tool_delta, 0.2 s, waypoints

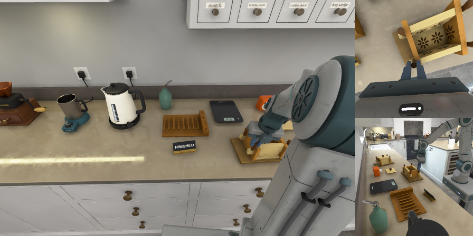R 331 512 426, 3 99 17, 98 0 -19, 13. Base. Camera 623, 0 65 76, 100 0 0

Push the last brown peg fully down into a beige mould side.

R499501507500500500487
